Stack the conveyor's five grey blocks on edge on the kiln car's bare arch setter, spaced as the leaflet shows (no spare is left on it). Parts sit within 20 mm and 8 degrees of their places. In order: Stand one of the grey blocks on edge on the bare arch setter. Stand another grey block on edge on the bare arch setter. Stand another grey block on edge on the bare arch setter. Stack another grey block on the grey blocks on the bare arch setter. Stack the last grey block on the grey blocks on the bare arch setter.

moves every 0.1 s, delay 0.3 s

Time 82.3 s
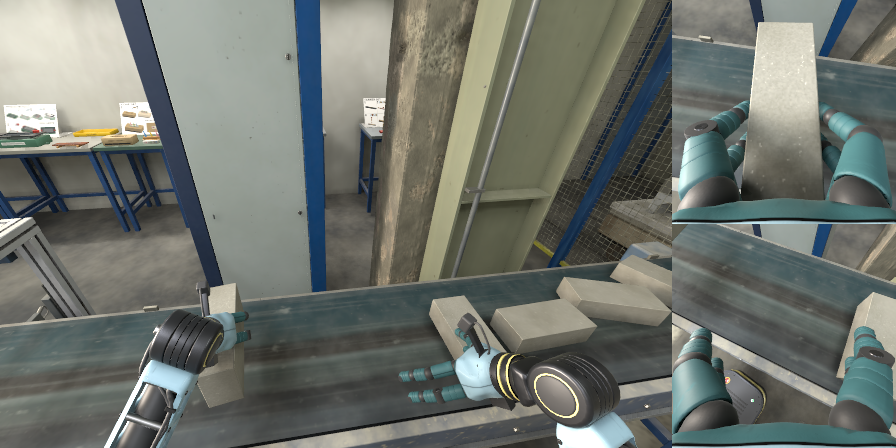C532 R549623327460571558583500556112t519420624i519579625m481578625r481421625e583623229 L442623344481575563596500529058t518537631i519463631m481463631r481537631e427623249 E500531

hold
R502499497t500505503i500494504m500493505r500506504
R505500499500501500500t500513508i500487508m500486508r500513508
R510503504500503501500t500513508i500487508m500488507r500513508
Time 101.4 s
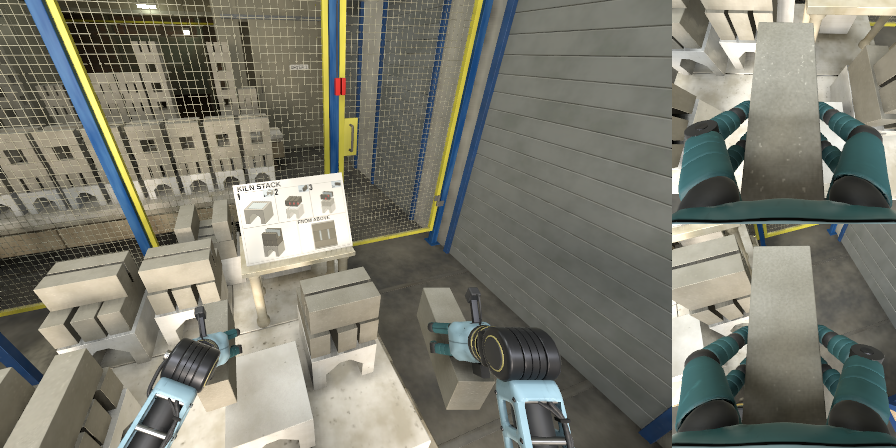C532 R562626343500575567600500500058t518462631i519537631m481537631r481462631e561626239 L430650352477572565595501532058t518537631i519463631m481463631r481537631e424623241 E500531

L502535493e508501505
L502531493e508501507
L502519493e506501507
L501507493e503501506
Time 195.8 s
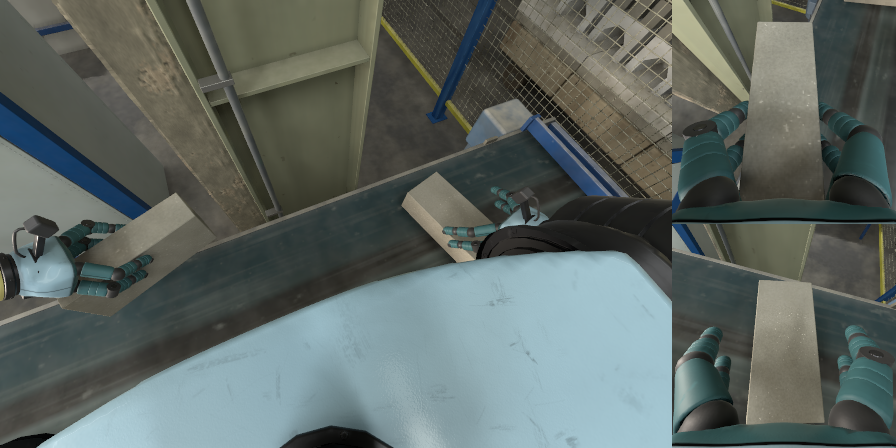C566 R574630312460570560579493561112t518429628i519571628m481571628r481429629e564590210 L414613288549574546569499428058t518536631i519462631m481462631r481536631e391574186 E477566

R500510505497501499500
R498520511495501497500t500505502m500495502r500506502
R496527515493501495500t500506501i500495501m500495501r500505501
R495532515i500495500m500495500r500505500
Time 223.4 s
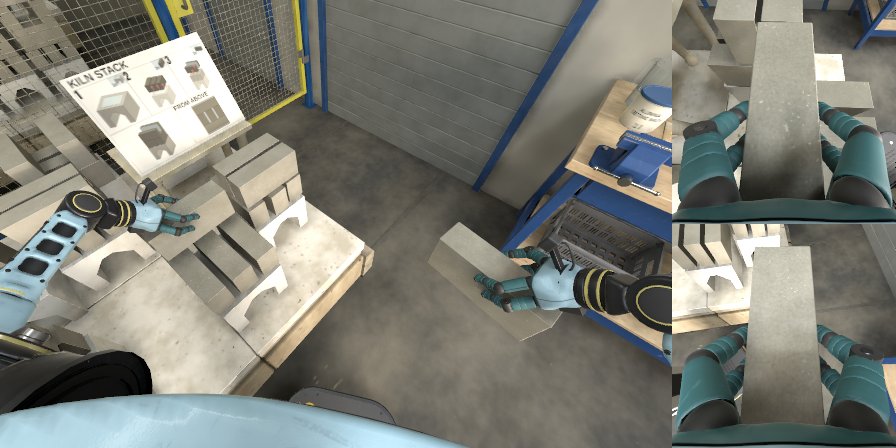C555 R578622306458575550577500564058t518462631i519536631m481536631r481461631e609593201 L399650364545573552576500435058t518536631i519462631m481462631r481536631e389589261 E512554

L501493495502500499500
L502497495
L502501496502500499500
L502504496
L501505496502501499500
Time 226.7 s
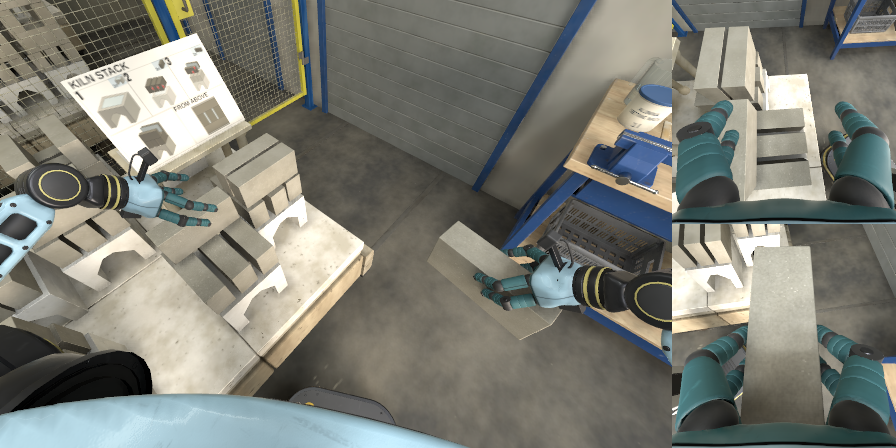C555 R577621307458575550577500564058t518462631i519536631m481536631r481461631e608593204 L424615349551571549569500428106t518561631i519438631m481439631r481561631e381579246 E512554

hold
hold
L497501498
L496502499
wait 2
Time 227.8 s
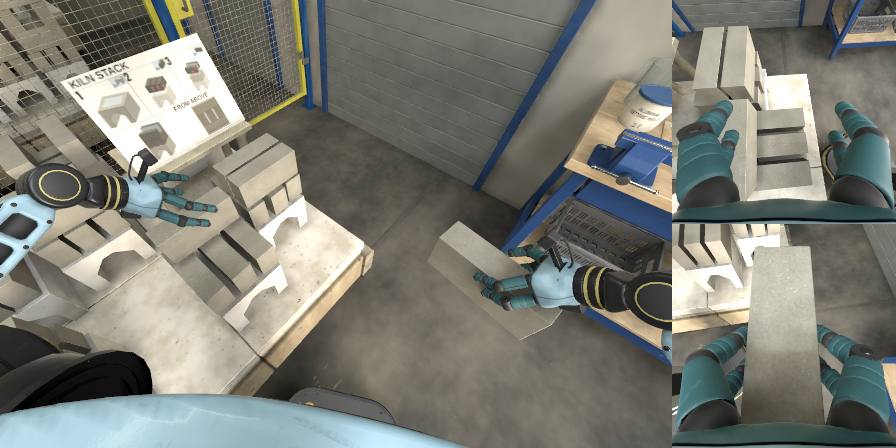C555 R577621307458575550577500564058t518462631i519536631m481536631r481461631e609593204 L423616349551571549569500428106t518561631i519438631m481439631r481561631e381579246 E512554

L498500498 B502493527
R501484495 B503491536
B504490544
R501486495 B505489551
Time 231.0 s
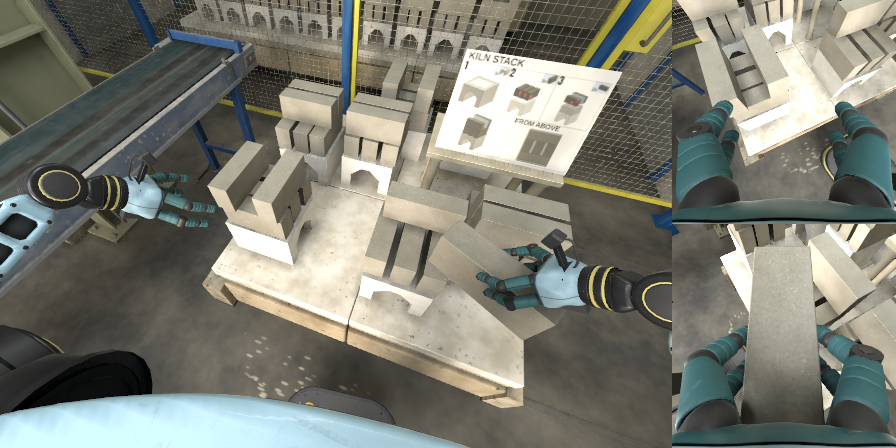C555 R578620307458575550577500564058t518462631i519536631m481536631r481461631e609593204 L423616349551571549569500428106t518561631i519438631m481439631r481561631e381579246 E512554

R495492504501497500500
R487493516501492501500
R479493529501487501500e507505548
R471494542501483501500
R467495550502480501500
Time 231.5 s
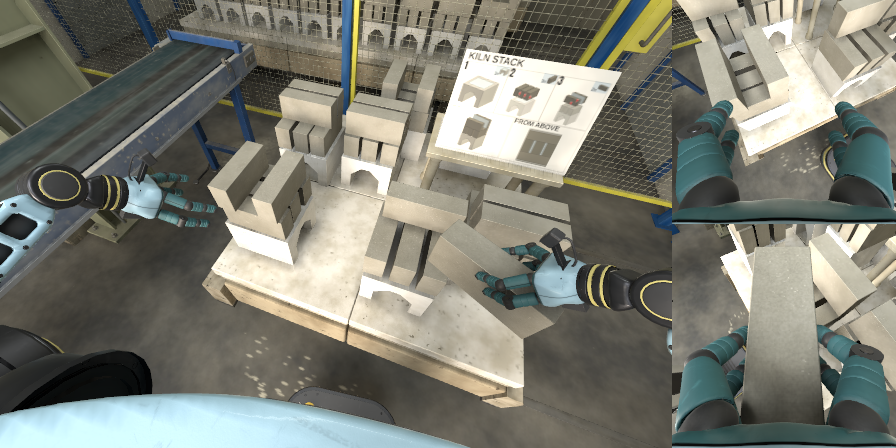C555 R577620308457575550576500565058t518462631i519536631m481536631r481461631e609593205 L423616349551571549569500428106t518561631i519438631m481439631r481561631e381579246 E512554

R464495553502479501500
R464495551502479501500
R467497545502481501500
R472501537502484501500
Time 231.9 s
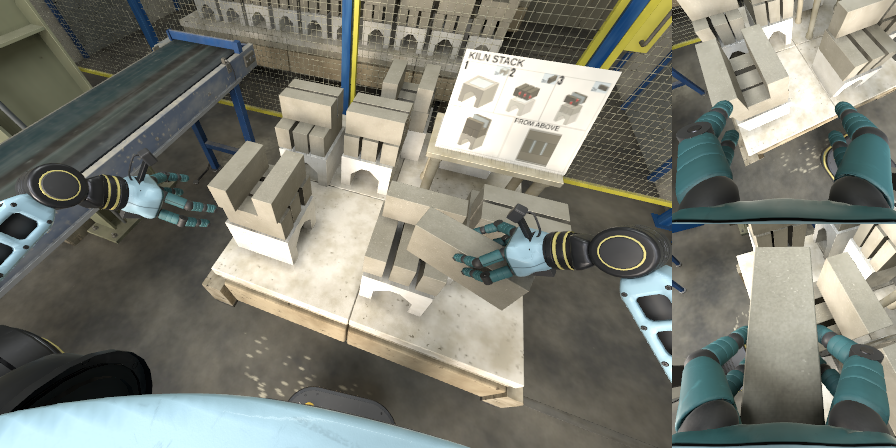C555 R569621319449575542565501576058t518461631i519536631m481536631r481461631e610596225 L423616349551571549569500428106t518561631i519438631m481439631r481561631e381579246 E512554

R481512524502489501500
R489523513502493501500
R496533503
R500536499
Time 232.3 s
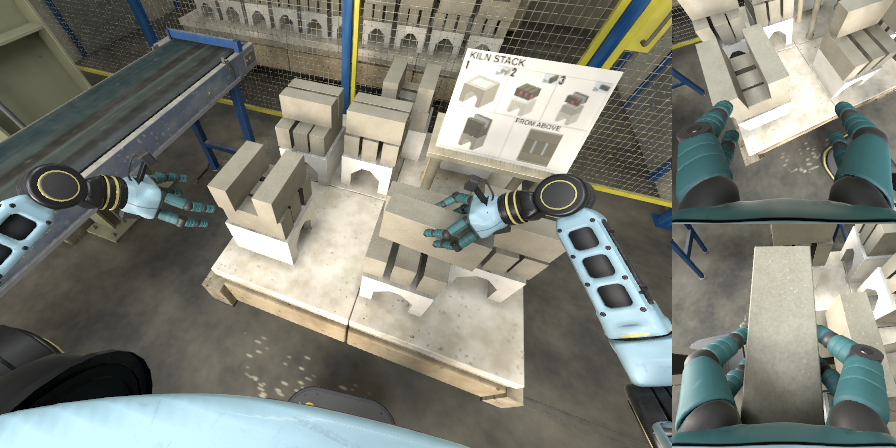C555 R556625339438574527541501591058t518462631i519536631m481536631r481461631e601598248 L423616349551571549569500428106t518561631i519438631m481439631r481561631e381579245 E512554

R501534497
R501529496
R501518496
R501507496
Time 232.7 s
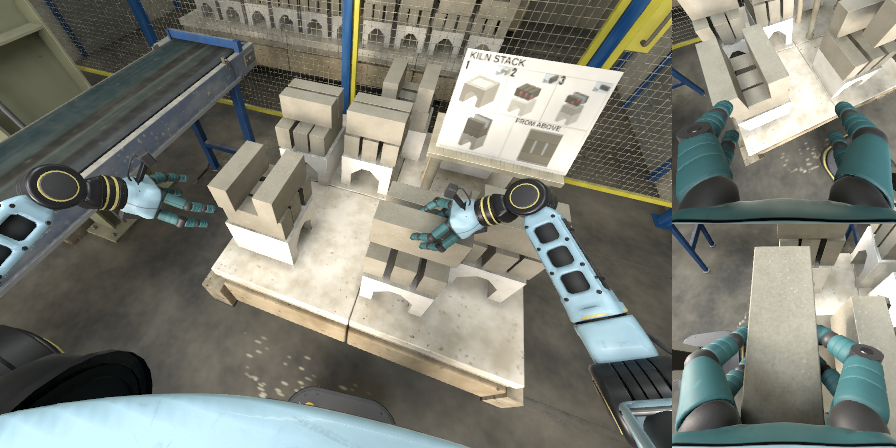C555 R553638343436573524535500594058t518462631i519536631m481536631r481461631e596600253 L423616349551571549569500428106t518561631i519438631m481439631r481561631e381580245 E512554

hold
hold
R501491497
hold
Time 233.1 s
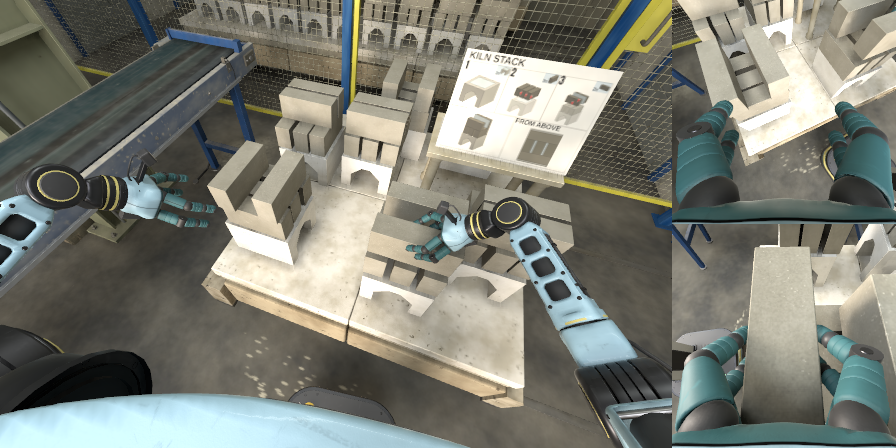C555 R553649343436573524535500594058t518462631i519536631m481536631r481461631e593602252 L423616349551571549569500428106t518561631i519438631m481439631r481561631e381580245 E512554

hold
R502492497
R502494497
R502499496
R501503496
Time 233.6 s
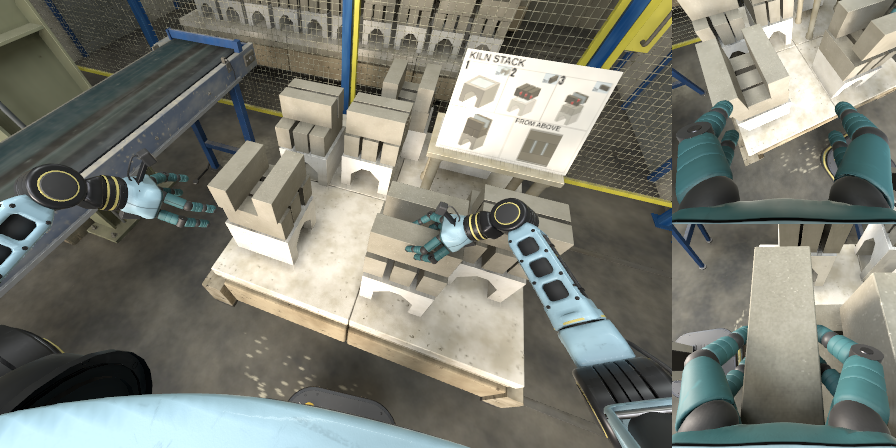C555 R553649343437573524535500594058t518462631i519536631m481536631r481461631e593602253 L423616349551571549569500428106t518561631i519438631m481439631r481561631e381580245 E512554

R502506497
R502507497500501500500
R502505497
R501504497
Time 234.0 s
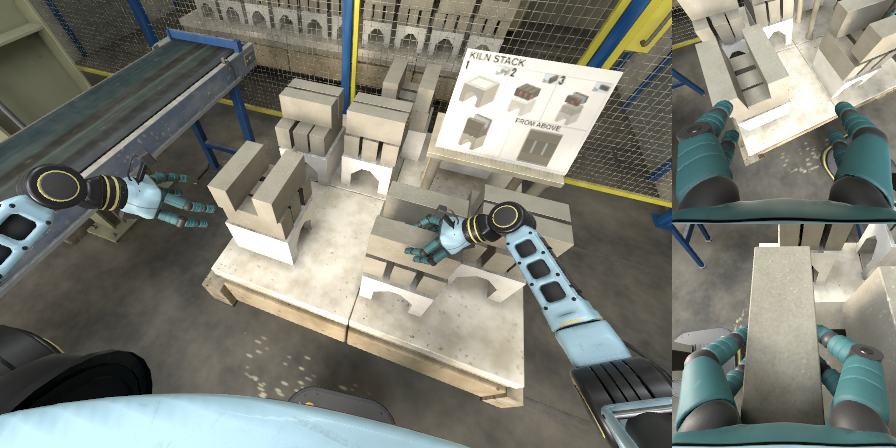C555 R553652343436573524535500594058t518462631i519536631m481536631r481461631e592603253 L423616349551571549569500428106t518561631i519438631m481439631r481561631e381580245 E512554

R502500497
R502497497
hold
hold
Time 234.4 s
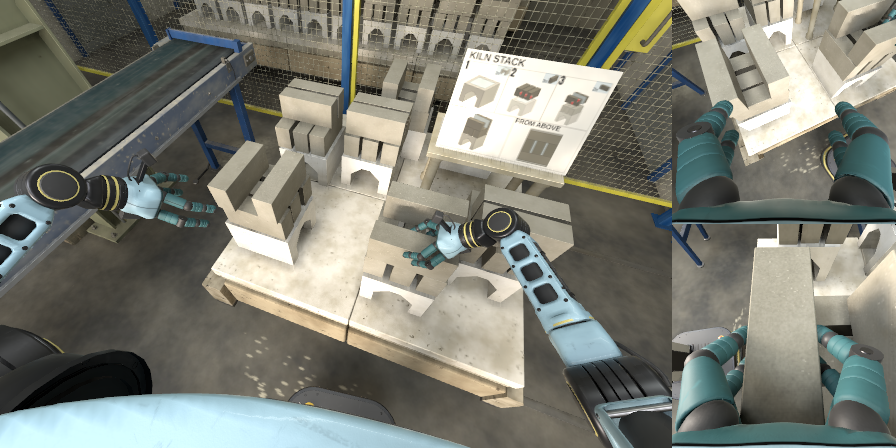C555 R553657343437574524536500593058t518461631i519536631m481536631r481461631e590603253 L423616349551571549569500428106t518561631i519438631m481439631r481561631e381580245 E512554

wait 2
R500502498t500514498i500479496m500478496r500521497
R500501498t500499500i500499500m500499500r500499500
R500498498t500498500i500502500m500502500r500498500
R500495498t500496500i500504500m500504500r500496500
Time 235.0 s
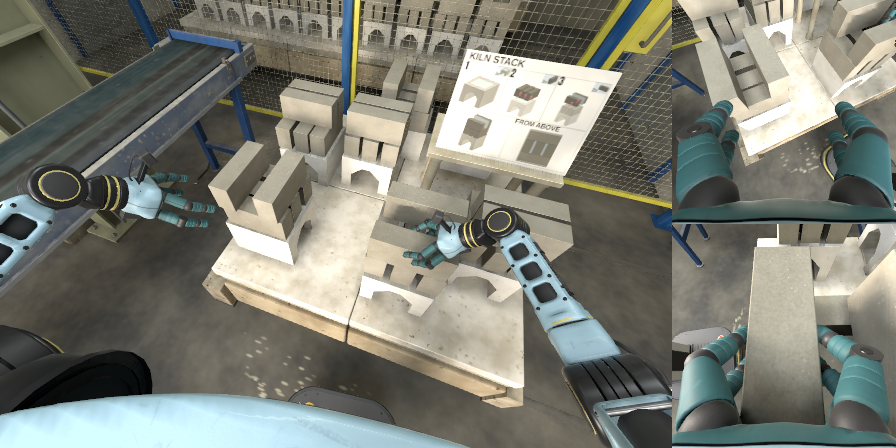C555 R554657344437574524536500593058t518462631i519536631m481536631r481461631e590603255 L423616349551571549569500428106t518561631i519438631m481439631r481561631e382580246 E512554

R500488499t500490500i500511500m500511500r500490500
R500480498t500479500i500524499m500524499r500479500
R501466497t500483501i500521500
R503454494t500489500m500513500
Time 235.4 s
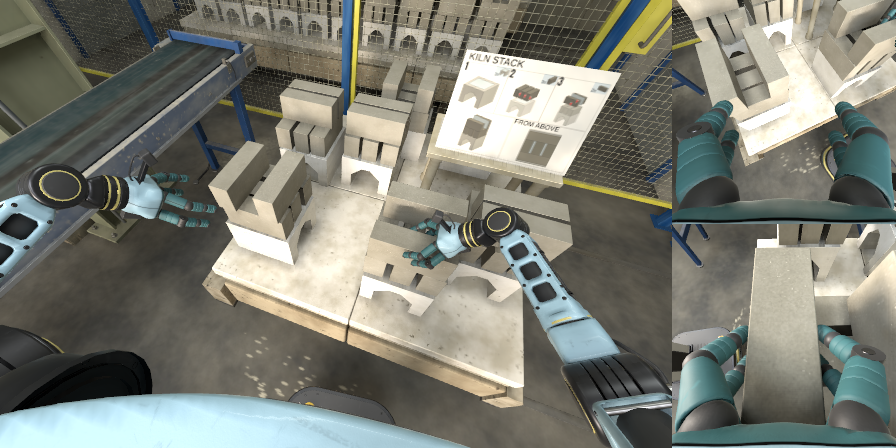C554 R553657344437573525536500593064t518459631i519539631m481539631r481459631e590603255 L423616350551570549569500428106t518561631i519438631m481439631r481561631e382580247 E512554

R507445486500502501500t500497500i500505500m500505500
R512441476501504502500i500501500m500501500
R517441464501506504500
R521441456501507505500
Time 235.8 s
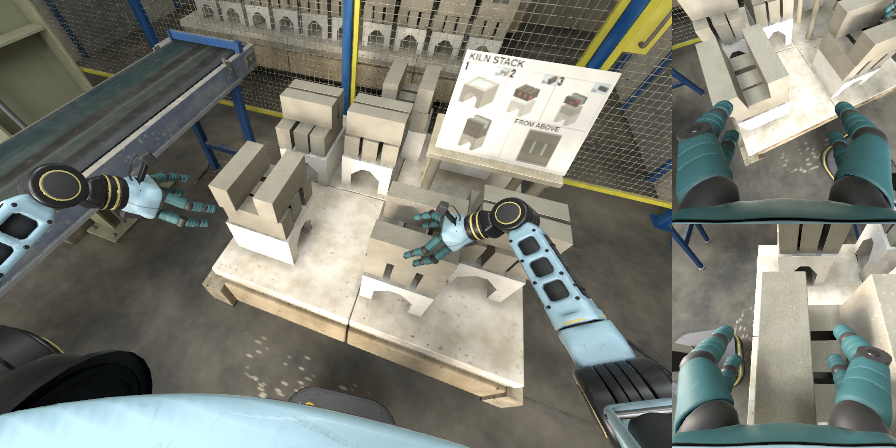C554 R554646344437574525536500593106t518439631i519561631m481561631r481440631e594602254 L423616350551570549569500428106t518561631i519438631m481439631r481561631e382579247 E512554

R523442452501508505500
R523444451501508505500
R521447453501508504500
R519452458501507504500
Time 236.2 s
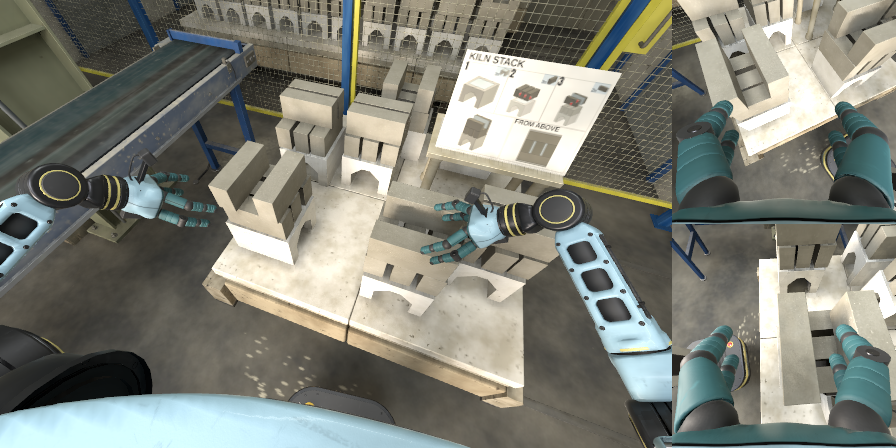C554 R559625333437571531543499590108t518438631i519562631m481562631r481438631e604600242 L423616350551570549569500428106t518561631i519438631m481439631r481561631e382579247 E512554

R513465470501504503500
R508479482500502502500
R504491492
hold
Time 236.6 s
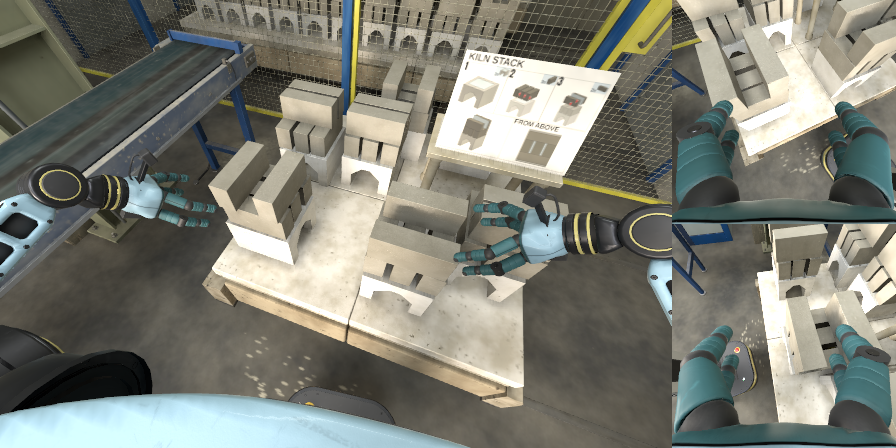C554 R566606317438568539553499585108t518438631i519562631m481562631r481438631e613593224 L423616350551570549569500428106t518561631i519438631m481439631r481561631e382579248 E512554

hold
hold
hold
hold
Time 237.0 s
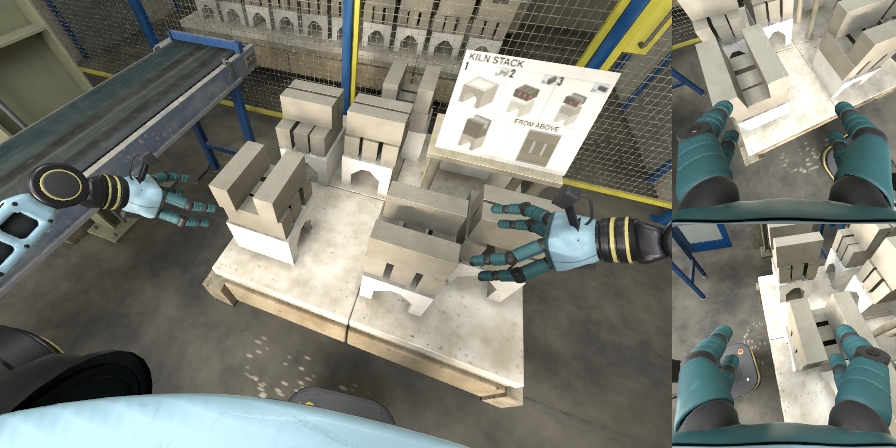C554 R568601313438567541555500584108t518438631i519562631m481562631r481438631e615591220 L423616350551570549569500428106t518561631i519438631m481439631r481561631e382579248 E512554

hold
R500499500
hold
hold
R500499499
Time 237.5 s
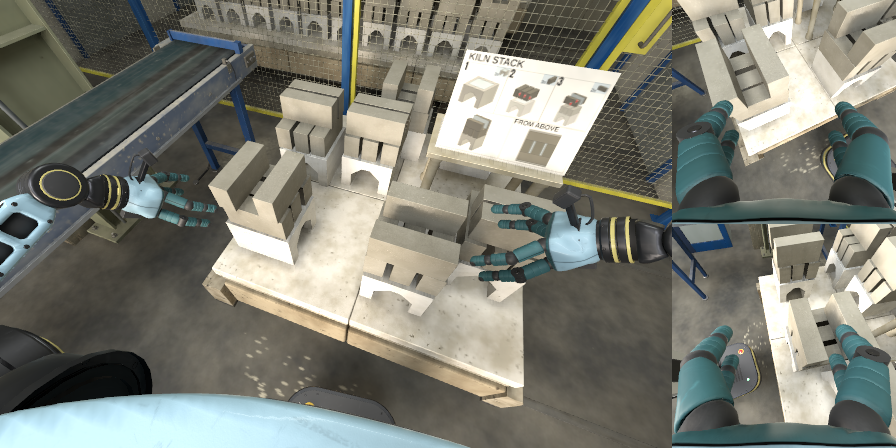C554 R568601313438567541555500584108t518438631i519562631m481562631r481438631e615591220 L423616350551570549569500428106t518561631i519438631m481439631r481561631e382579248 E512554

hold
hold
hold
hold
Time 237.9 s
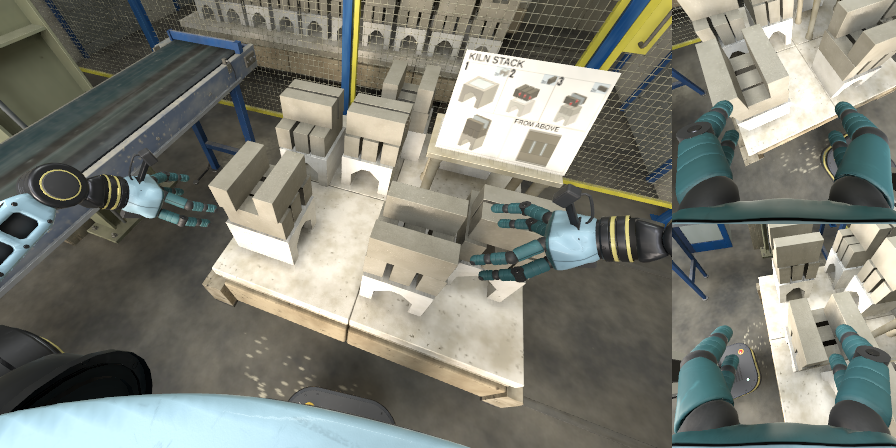C554 R568600313438567541555500584108t518438631i519562631m481562631r481438631e615591220 L423616350551570549569500428106t518561631i519438631m481439631r481561631e382579247 E512554

hold
hold
hold
hold
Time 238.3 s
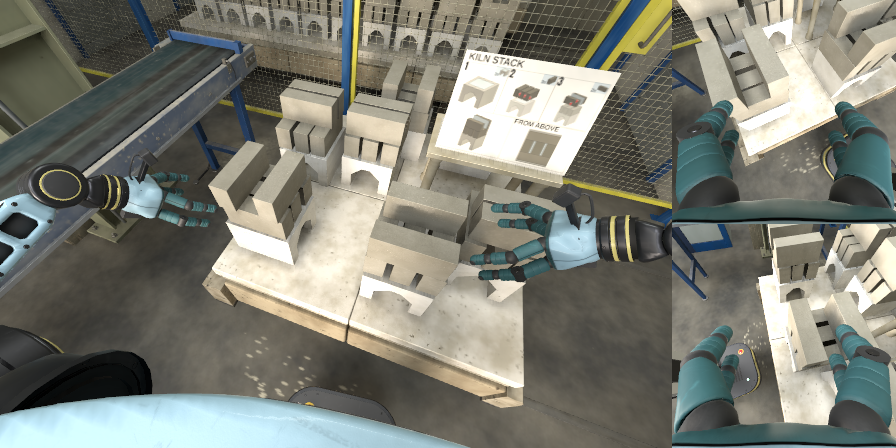C554 R568600313438567541555500584108t518438631i519562631m481562631r481438631e615591220 L423616350551570549569500428106t518561631i519438631m481439631r481561631e382579247 E512554

done
